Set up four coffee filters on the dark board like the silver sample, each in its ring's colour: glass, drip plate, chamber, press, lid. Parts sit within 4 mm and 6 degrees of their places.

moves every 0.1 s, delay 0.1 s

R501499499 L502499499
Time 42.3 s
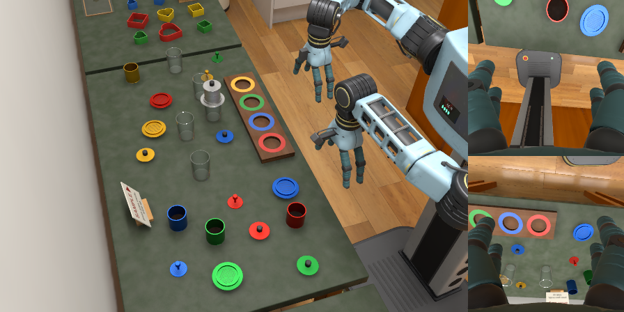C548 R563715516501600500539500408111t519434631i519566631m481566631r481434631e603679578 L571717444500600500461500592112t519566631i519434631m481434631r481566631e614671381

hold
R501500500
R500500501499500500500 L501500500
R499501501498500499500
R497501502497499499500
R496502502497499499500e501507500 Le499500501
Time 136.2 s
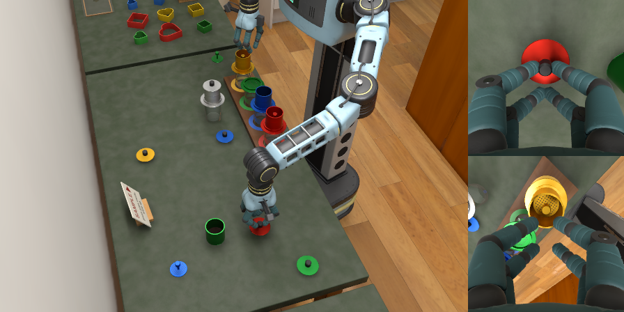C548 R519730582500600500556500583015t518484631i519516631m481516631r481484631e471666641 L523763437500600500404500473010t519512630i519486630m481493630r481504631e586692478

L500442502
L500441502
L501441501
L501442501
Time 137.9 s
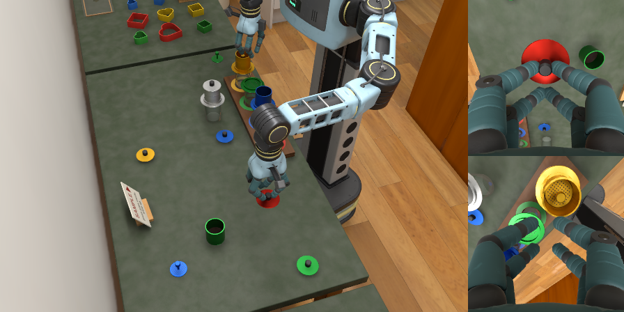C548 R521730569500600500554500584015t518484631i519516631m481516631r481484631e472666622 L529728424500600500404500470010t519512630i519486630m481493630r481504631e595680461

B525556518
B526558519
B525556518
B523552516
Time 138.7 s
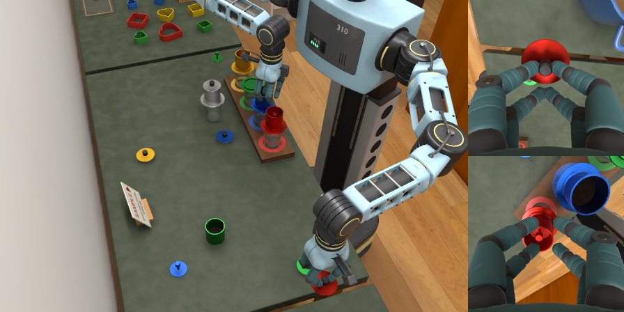C548 R533730515500600500545500589015t518484631i519516631m481516631r481484631e479666568 L555729372500600501408500462010t519512630i519486630m481493630r481504631e616680418

hold
hold
hold
hold
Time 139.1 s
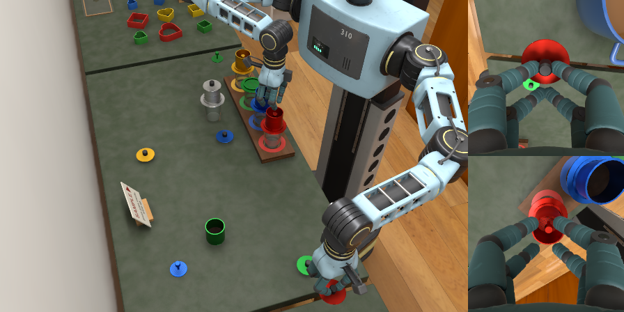C548 R534730514500600500545500589015t518484631i519516631m481516631r481484631e479666567 L556728371500600500408500461010t519512630i519486630m481493630r481504631e617680417

hold
hold
hold
hold
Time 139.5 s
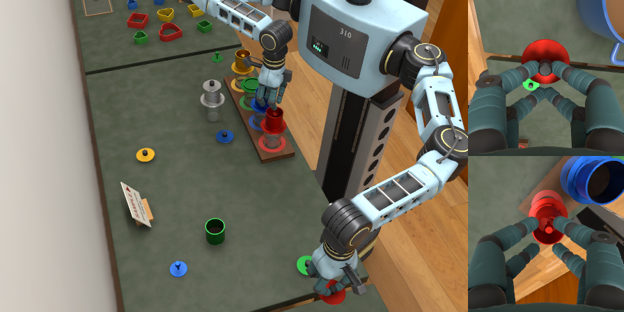C548 R534730513500600500545500589015t518484631i519516631m481516631r481484631e479666566 L556729370500600501408500461010t519512630i519486630m481493630r481504631e617680417

hold
hold
hold
R493499500t500493500i500506500m500507500r500494500 L499499514
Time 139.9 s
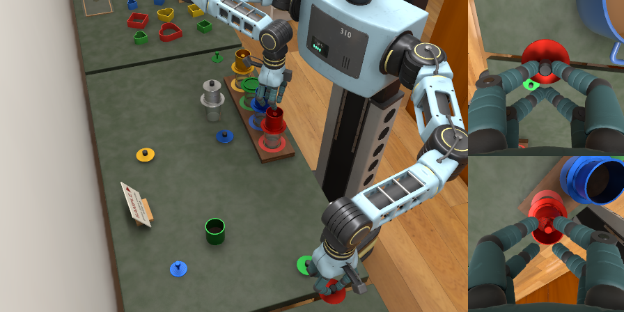C548 R534730514500600500545500589015t518484631i519516631m481516631r481484631e479666566 L556729370500600501408500461010t519512630i519486630m481493630r481504631e617680417

R484499499i500507500r500493500 L497498528
R472501498m500506500 L494497547
R463505497500501500500 L492496560
R458509496 L491496569500499500500
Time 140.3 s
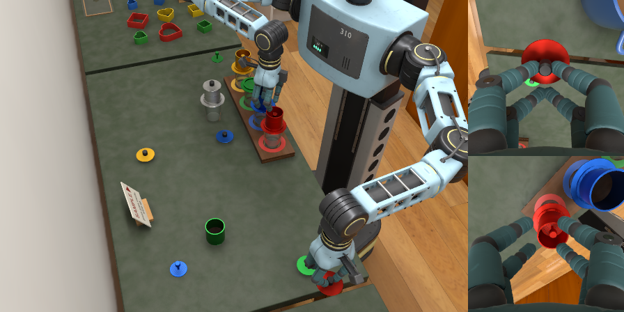C548 R528730513500600500545500589028t519477631i519522631m481522631r481478631e478667572 L555728379500600500408500461010t519512630i519486630m481493630r481504631e623680417

R455511496 L491496572
R455513495500501501500 L491496572
R455513495500502501500 L491497572
R456514495 L491497573
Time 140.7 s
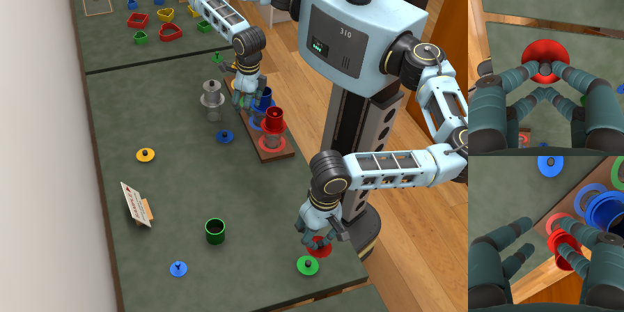C548 R513734511501600501546499589029t519477631i519523631m481523631r481477631e478670579 L552727402500600499408499460010t519512630i519486630m481493630r481504631e627681417

R456514495 L491497573502499500500
R456514495499501501500 L491497573
R456514495499501501500e500504506 L491497572501499500500e478500500
R456514495499502501500 L491497572e472499501
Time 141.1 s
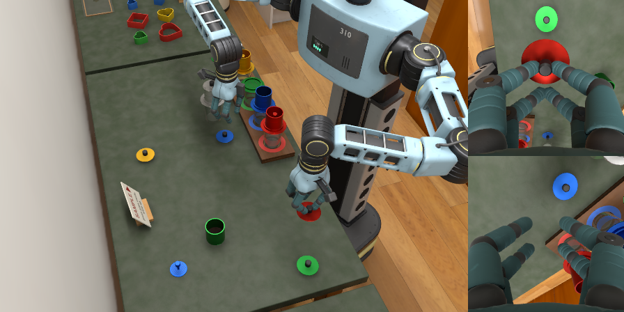C548 R499738509501600501547499588029t519477631i519523631m481523631r481477631e478673582 L548726426500600499409499459010t519512630i519486630m481493630r481504631e623682417

R456515495 L491497572e467499502
R456515495 L491497573e463501503
R457515495500501501500 L491497573501499500500e457500506
R457515495 L491497573
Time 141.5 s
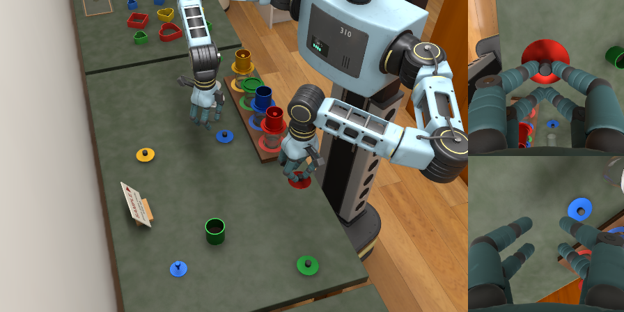C548 R484744507501600500549499587029t519477631i519523631m481523631r481477631e478675582 L545725449500600499409499459010t519512630i519486630m481493630r481504631e612682418

R457515495500501501500 L491497572
R457515494 L491498572
R457515494499502501500 L491499572
R458516494 L491499572501499500500
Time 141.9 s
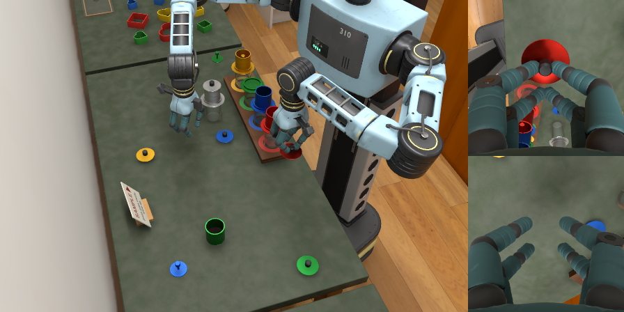C548 R469749505501600501550499587029t519477631i519523631m481523631r481477631e477677578 L541725473500600499409499458010t519512630i519486630m481493630r481504631e594681423

R458517494 L492500572
R459518494500501501500 L492500573
R459518494 L492501572
R460520494500501501500 L492504567501499500500
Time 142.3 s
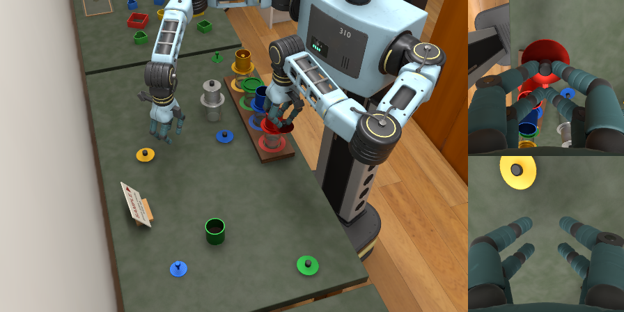C548 R455755503501600501551499586029t519477631i519523631m481523631r481477631e478681572 L538725496500600499410500457010t519512630i519486630m481493630r481504631e576681435

R463521494499502501500 L493506560
R473520495 L495508546
R484516496 L498509532
R493510497 L500507517
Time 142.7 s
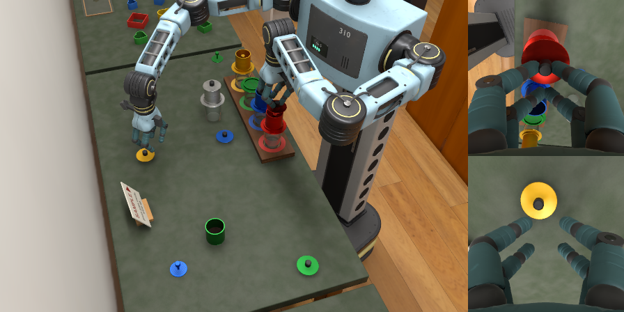C548 R443762502501600500552499585029t519477631i519523631m481523631r481477631e479685565 L535727515501600499410500456010t519512630i519486630m481493630r481504631e565681447

L501504507
hold
R501499499500500501500
R502499500
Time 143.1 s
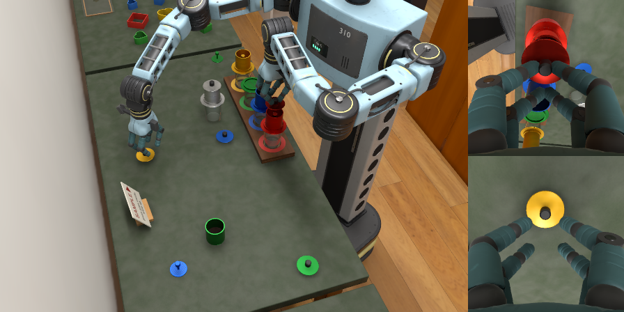C548 R441764501500600500553500585029t519477631i519523631m481523631r481477631e479686564 L535729518500600500410500457010t519512630i519486630m481493630r481504631e565682448

hold
hold
hold
hold
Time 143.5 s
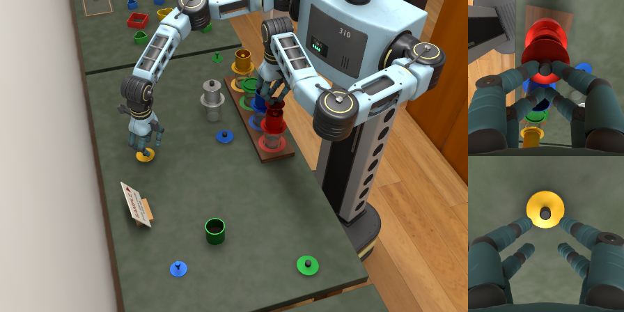C548 R441764501500600500553500585029t519477631i519523631m481523631r481477631e479686564 L535729518500600500410500457010t519512630i519486630m481493630r481504631e565682448

hold
R502498499 L502500499
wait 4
R502510500t500504500i500495500m500495500r500504500 L502505500
R502520500 L502511499
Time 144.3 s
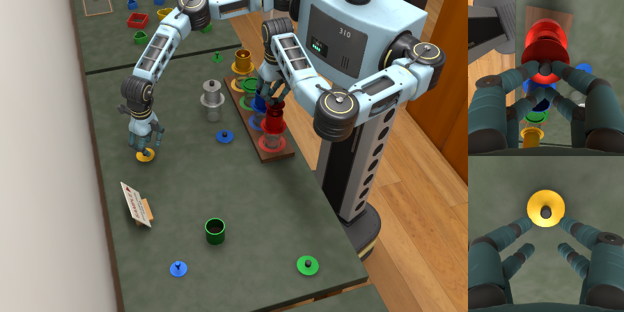C548 R442764501500600500553500585028t519478631i519522631m481522631r481478631e479686564 L535729517500600500410500457010t519512630i519486630m481493630r481504631e565682448

R502525500t500504500i500495500m500495500r500504500 L502516499
R501521500t500504500i500495500m500495500r500504500 L501517499
R501514500t500504500i500495500m500495500r500504500 L502514499
R501508500t500504500i500495500m500495500r500504500 L502511500
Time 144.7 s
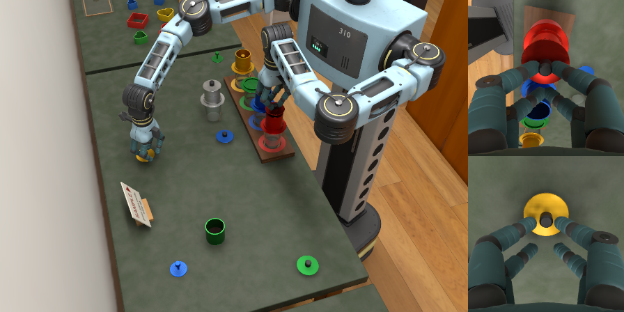C548 R441772501500600500553500585016t519484631i519516631m481516631r481483631e480690562 L535734517500600500410500457010t519512630i519486630m481493630r481504631e565684447

R502504500t500504500i500495500m500495500r500504500
Rt500499500i500500499m500495500r500504500
Rt500499500i500501500m500495500r500504500
Rm500495500r500504500
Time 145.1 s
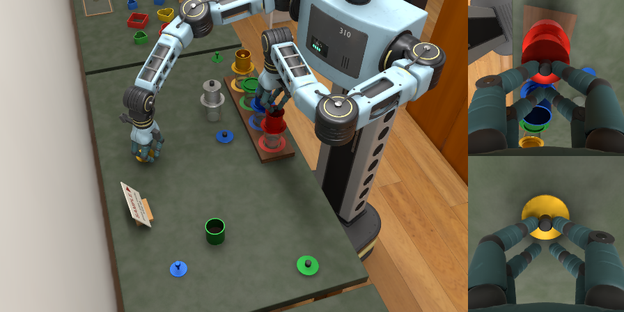C548 R442773501500600500553500585014t519484631i519515631m481510631r481487631e480691561 L535736517500600500410500457010t519512630i519486630m481493630r481504631e565685447

Rm500495500r500504500
Rm500495500r500504500
Rr500504500 L501500499t500495498i500509496m500509495r500490495
Rr500504500 Lt500499500i500499500m500501500r500501500
Rm500499500r500503500 Lt500502500i500498500m500498500r500502500
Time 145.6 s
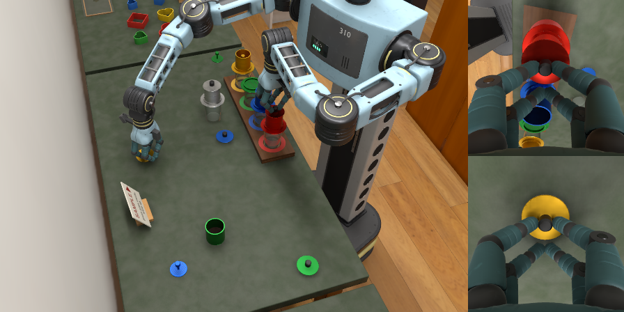C548 R442773501500600500553500585014t519484631i519515631m481505631r481491631e480691561 L535736517500600500410500457011t519513630i519485630m481493631r481504631e565685447

Rt500505498i500493497m500492496r500507496 L501500500t500504500i500496500m500496500r500504500
Rt500510496i500485494m500485492r500514493 L501497500t500509500i500492500m500488500r500513500
R501498500t500513495i500481492m500480489r500518490 L501492500t500510500i500491500r500514500
R501493500i500482492 L502486500t500505501i500494501m500491500
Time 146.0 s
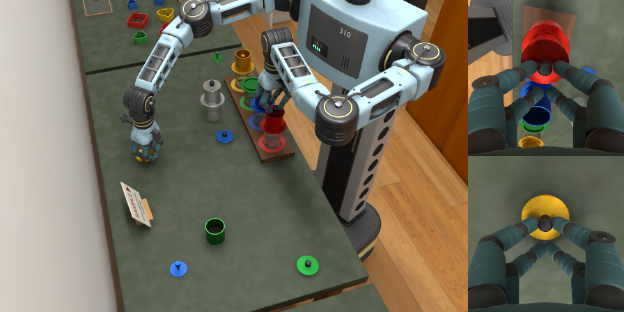C548 R442773501500600500553500585011t518486630i519513630m481504631r481493631e480691561 L535736517500600500410500457023t519519630i519480630m481486631r481513631e565685447

R501485500 L502480500t500500501i500501501
R502480500t500511496 L502477500
R502479501 L502477500i500503500
R502483501 L501482500
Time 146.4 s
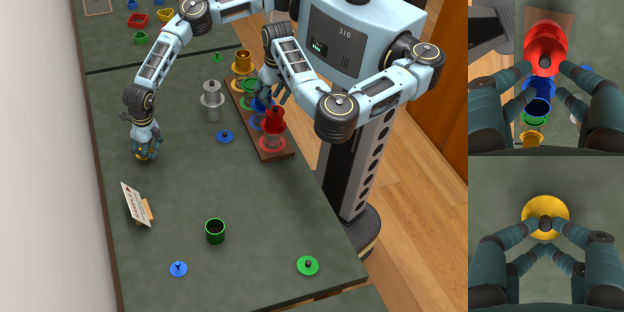C548 R441769501500600500553500585010t519486630i519513630m481504631r481493631e479688563 L535729517500600500410500457027t519521631i519478631m481480631r481521631e565682447

hold
L501496500
hold
hold
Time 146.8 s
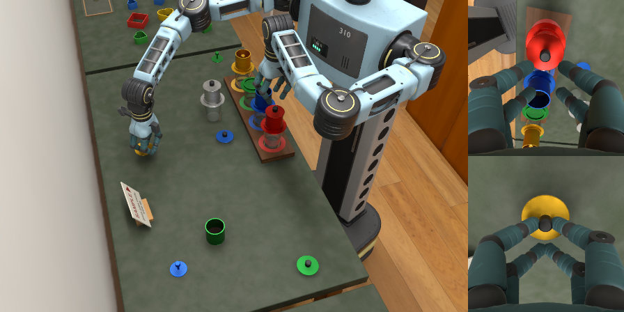C548 R442766501500600500553500585010t519486630i519513630m481504631r481493631e479687564 L535726517500600500410500457026t519521631i519479631m481479631r481521631e565680447

B500500497
B500501488
B500503475
B501504463
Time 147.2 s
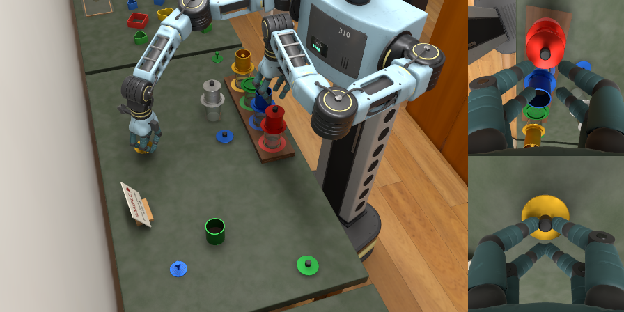C548 R440766506500600500556500583010t519486630i519513630m481504631r481493631e480687568 L535726519500600500408500460026t519521631i519479631m481479631r481521631e562680448

B501505452
B501506442
B501507434
B502508428
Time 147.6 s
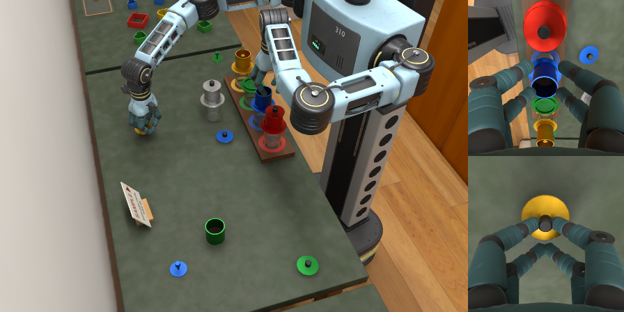C548 R438766531500600500569500572010t519486630i519513630m481504631r481493631e488687585 L533726528500600500403500476026t519521631i519479631m481479631r481521631e548680453

B502508425
B502508424
B501507426
B501507429
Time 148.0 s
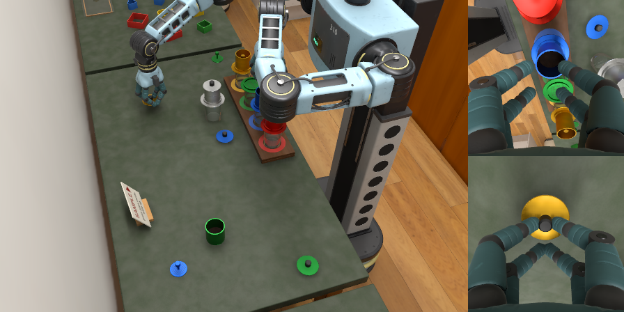C548 R441766564500600500584500555010t519486630i519513630m481504631r481493631e502687605 L532726539500600500400500499026t519521631i519479631m481479631r481521631e530680464

B501507435
B501506444
B501505454
B501504465
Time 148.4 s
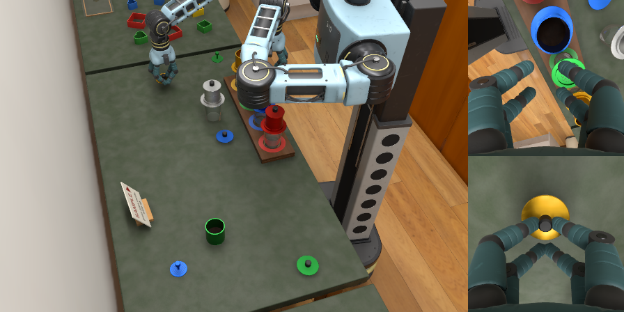C548 R448766589500600500592500540010t519486630i519513630m481504631r481493631e515687619 L534726548500600500401500516026t519521631i519479631m481479631r481521631e519680474

B501502477
B500501490
hold
hold
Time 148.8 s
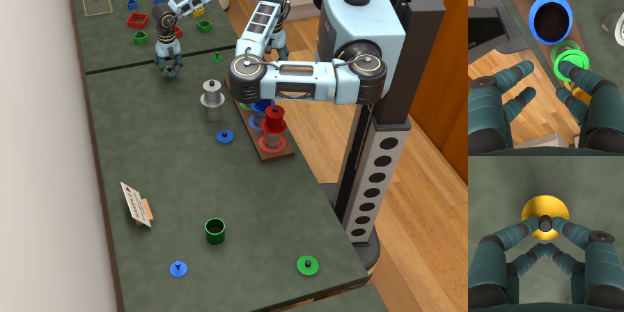C548 R451766594500600500593500536010t519486630i519513630m481504631r481493631e519687622 L535726551500600500402500520026t519521631i519479631m481479631r481521631e516680477

hold
hold
hold
R506493498 L495499489t500511500i500490500m500489500r500511500
R511486497 L489498477t500517500i500483500m500483500r500517500
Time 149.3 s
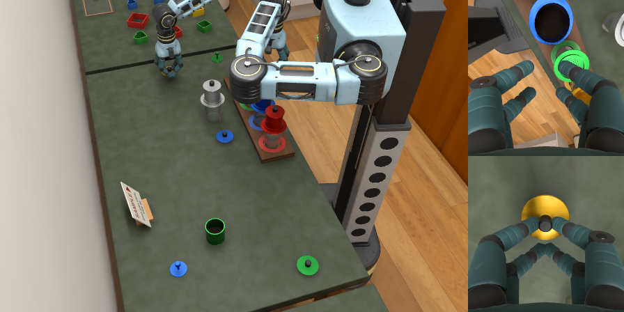C548 R451766594500600500593500536010t519486630i519513630m481504631r481493631e519687622 L535726550500600500402500520027t519521631i519478631m481479631r481521631e516680476

R519479495 L480501461
R525476493 L475505449500499500500
R530474493500499500500 L472509442
R533474492 L472511439m500498500r500502500
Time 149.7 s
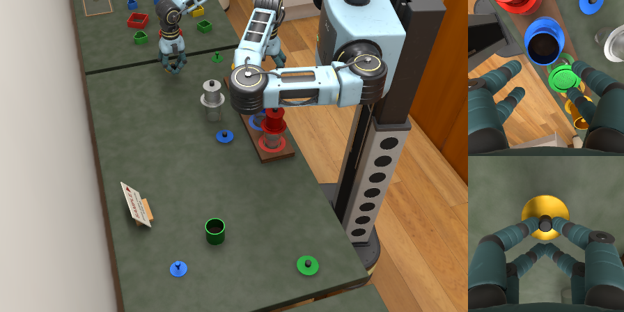C548 R457759593499600500593500536010t519486630i519513630m481504631r481493631e523682629 L528727538500600500402500520058t519537631i519463631m481464631r481537631e518682460

R535474492 L472513438499499500500
R535475492 L473513437
R535476492500499499500 L475514436499498501500
R535476492 L476514436
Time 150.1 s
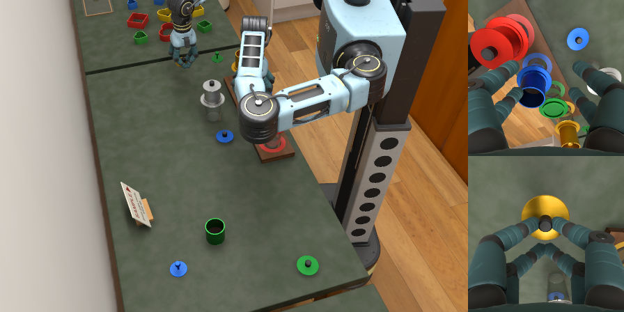C548 R468751591499600500593501536010t519486630i519513630m481504631r481493631e528679637 L518731518501600501402500518060t519538631i519462631m481462631r481538631e525684439

R535476492500499499500 L477515436
R535476492 L478515435500499500500
R535476493500499499500 L478515435
R535476493 L479515435499498500500
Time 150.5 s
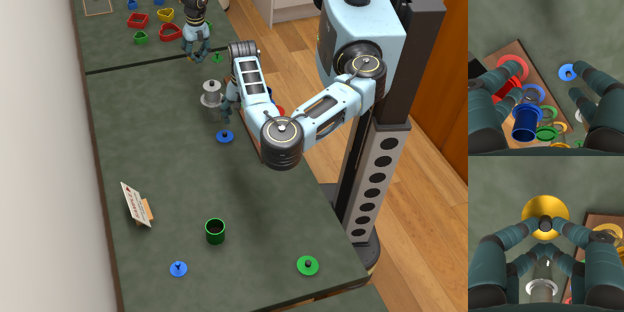C548 R479743588499600500593501538010t519486630i519513630m481504631r481493631e534676642 L511736497500600501401500517060t519538631i519462631m481462631r481538631e539685423

R536477492 L480516435
R536478492500499499500 L482516435
R536478492e513492510 L482516435499499501500
R536478493e512491508 L483516435
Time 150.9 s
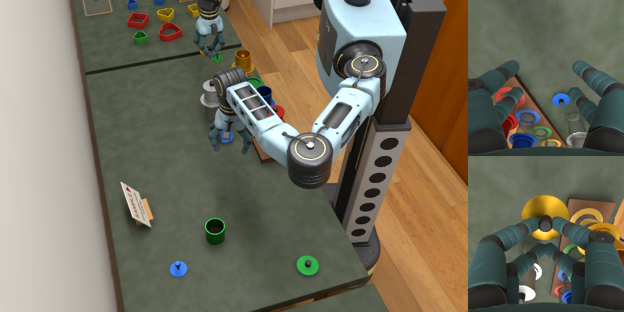C548 R490736586499600500592501538010t519486630i519513630m481504631r481493631e539674646 L504741475501600501401500516060t519538631i519462631m481462631r481538631e552685413

R537479492500499499500 L485517435499498501500
R537480492 L486518434
R538481492 L487518435
R538484492500499499500 L488519436
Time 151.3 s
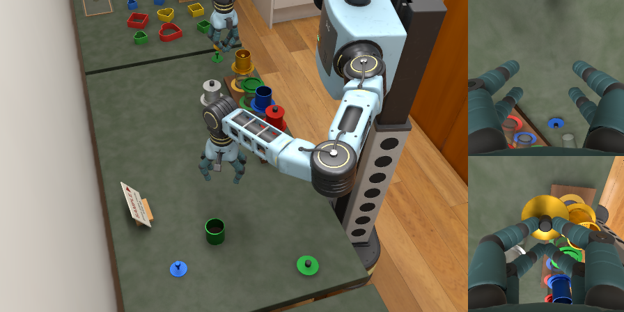C548 R502729583499600500592501539010t519486630i519513630m481504631r481493631e543672649 L498747453500600501401500514060t519538631i519462631m481462631r481538631e561684409

R539490492 L490520439500499500500
R537497492 L492521446
R528504495 L495519459499498501500
R517508497 L497516474
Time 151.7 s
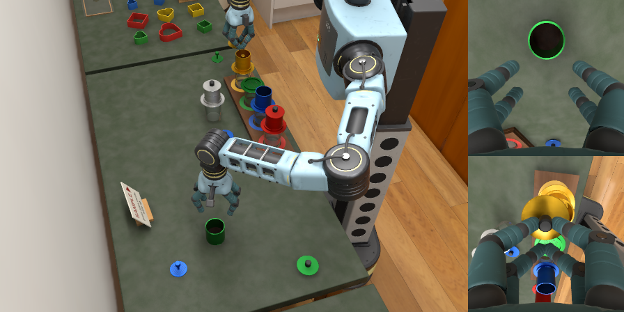C548 R514726580499600500592501540010t519486630i519513630m481504631r481493631e546672650 L495754433501600501401501513060t519538631i519462631m481462631r481538631e566684407

R508508499 L499510487499499501500
L500505495
hold
L501500500
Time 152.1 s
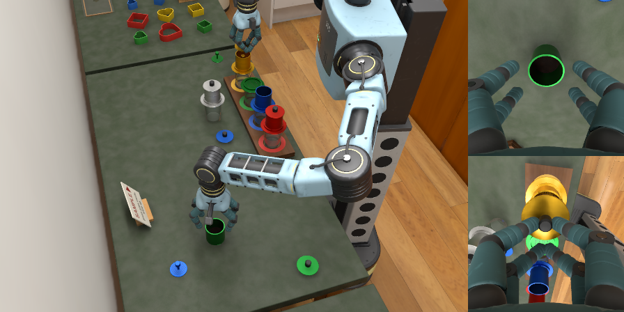C548 R517728580500600500592500540010t519486630i519513630m481504631r481493631e546672651 L494758428500600500401500512060t519538631i519462631m481462631r481538631e566685407

R501499500500499500500
hold
hold
R501500501
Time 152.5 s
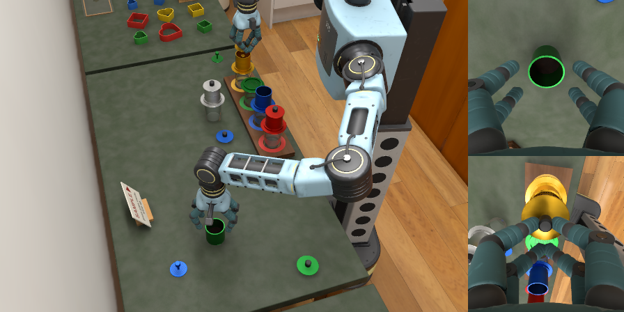C548 R517728580500600501591500541010t519486630i519513630m481504631r481493631e546672650 L494758428500600500401500512060t519538631i519462631m481462631r481538631e566685407

hold
L501499501
L501499502
hold
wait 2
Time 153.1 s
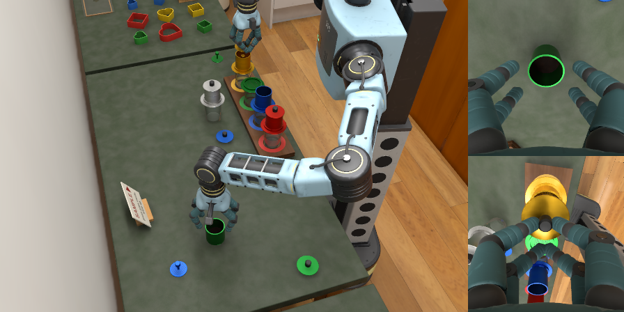C548 R517728580500600501591500541010t519486630i519513630m481504631r481493631e546672651 L494758429500600500401500512060t519538631i519462631m481462631r481538631e566685407

R501506501 L501510501t500495500i500505500m500505500r500495500
R501512502 L501521501
R501517502 L501525501t500495500i500505500m500505500r500495500
R501517502 L501522500t500495500i500505500m500505500r500495500
R501514501 L501515500t500495500i500505500m500505500r500495500
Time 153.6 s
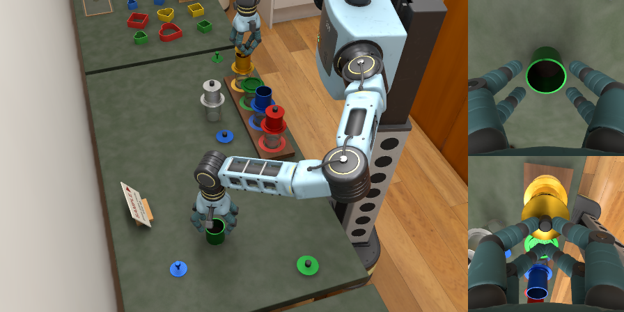C548 R517732580500600501591500541010t519486630i519513630m481504631r481493631e546674651 L494764429500600500401500512050t519533631i519467631m481467631r481533631e564687408

R502511501 L501509500t500495500i500505500m500505500r500495500
Lt500495500i500505500m500505500r500495500
R501503501 Lt500495500i500505500m500505500r500495500
Lt500494500i500505500m500505500r500495500
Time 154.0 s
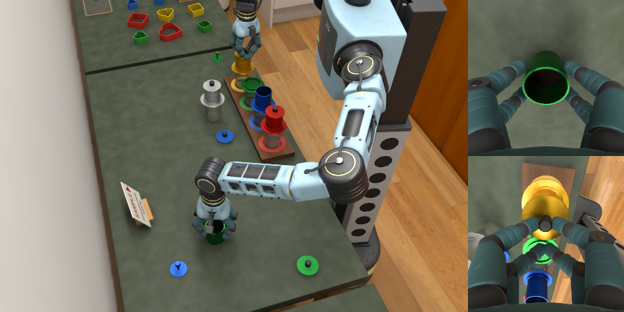C548 R517736580500600501591500541010t519486630i519513630m481504631r481493631e546675651 L494767429500600500401500512038t519527631i519472631m481472631r481528631e564688408

Lt500500499i500501500m500499500r500495500
Lt500496499i500506499m500505499r500495499
Lt500491497i500514496m500514496r500488496
Lt500486496i500521493m500522493r500481493
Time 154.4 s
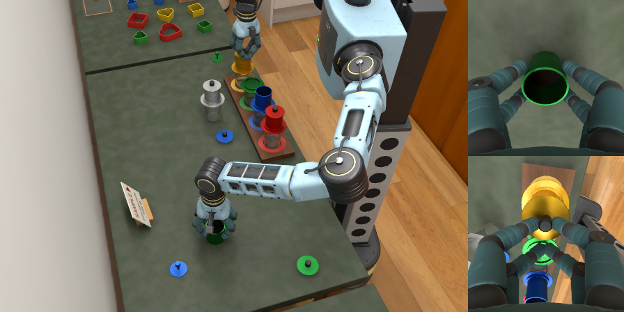C548 R517736580500600501591500541010t519486630i519513630m481504631r481493631e546675651 L494767429500600500401500512035t519525631i519474631m481474631r481525631e564688408

Li500521493r500481493
R501501502
Lr500482494
hold
hold
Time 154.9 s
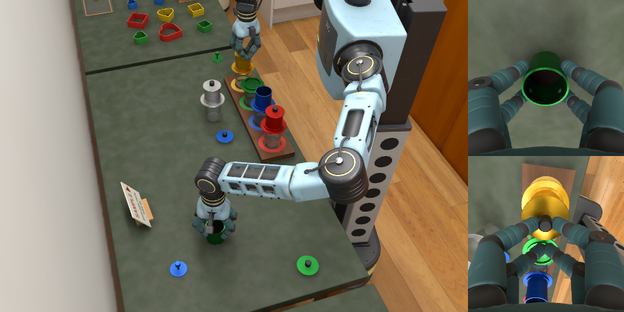C548 R517736581500600501591500541010t519486630i519513630m481504631r481493631e546675651 L494767429500600500401500512033t519524630i519475631m481475631r481524631e564688408

Rt500508497i500486494m500486492r500513493 L499494511
R501502501t500503499i500495498m500495498r500505498 L497487523e492496502
R501501501t500499500i500501500m500501500r500499500 L495481540
R501500501t500497500i500503500m500503500r500497500 L495478552
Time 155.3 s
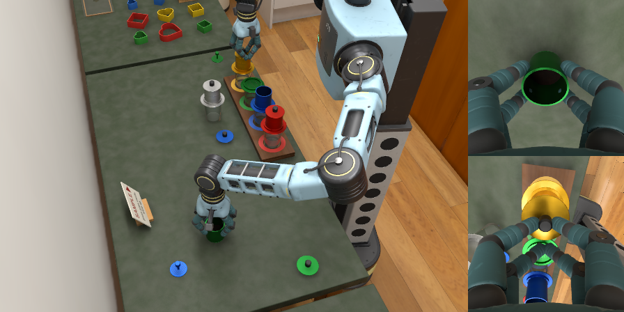C548 R517736581500600501591500541011t519486630i519513630m481504631r481492631e546675651 L494765433500600500401500512033t519524630i519475631m481475631r481524631e562687409

R501496501t500495500i500505500m500505500r500495500 L496478561500499500500
R501491501t500490501i500510501m500516500r500488500e500494499 L497478564
R501484501t500492501r500489500 L500479566500499500500
R500479503t500498500i500504500r500491500 L502479566
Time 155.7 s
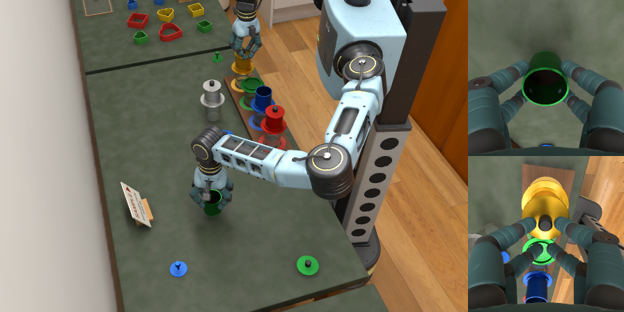C548 R517735581500600501591500541026t519478631i519520631m481514631r481484631e547674651 L492758452500600500401500511033t519524630i519475631m481475631r481524631e554688412

R496476510499501500500 L504479566501499500500
R491477518t500502500i500499500 L505480566501499500500
R487486527500502500500 L508480565
R484497533 L509480565500499500500
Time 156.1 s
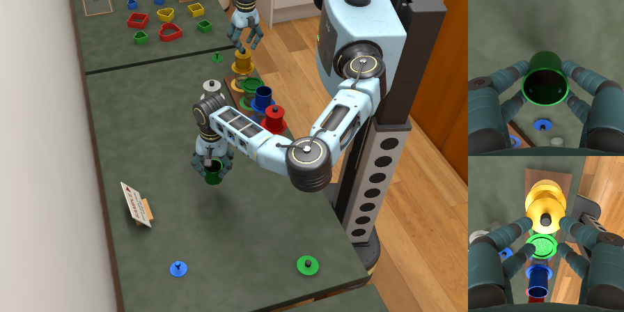C548 R515727584500600500592500540028t519478631i519522631m481521631r481478631e551673653 L493752474500600500400500510033t519524630i519475631m481475631r481524631e543689420

R483508535 L511481565e465499533
R482514535500501500500 L513481565500499500500e465496536
R482518534 L515482565e467498539
R483520534501502501500 L517482564501499500500e469498542
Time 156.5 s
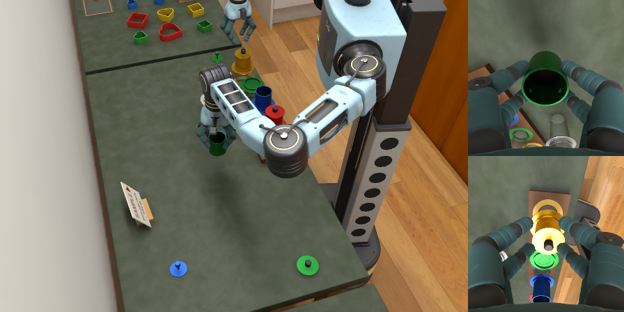C548 R509730596500600499592500539027t519478631i519522631m481522631r481478631e557675656 L496745496500600499400500509033t519524630i519475631m481475631r481524631e531688431

R484522533 L518482563501499500500
R485523532501502501500 L520482563
R485524531 L522483562501499500500
R485525530 L524484562
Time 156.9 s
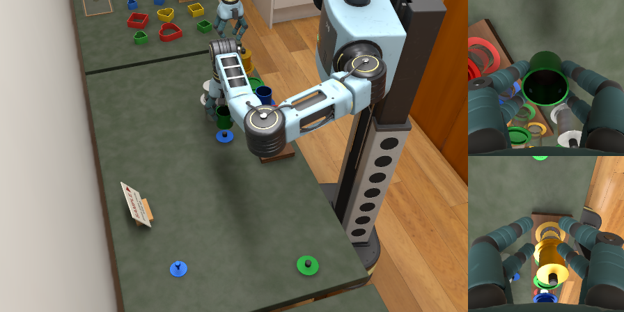C548 R503737607500600500593500537027t519478631i519522631m481522631r481478631e561677657 L501739518500600500400500508033t519524630i519475631m481475631r481524631e522687447

R485525529500501500500 L526485561501499500500
R485526528500502501500 L528486561
R486528527 L530488560501499500500
R487530525501502501500 L532490558501499500500
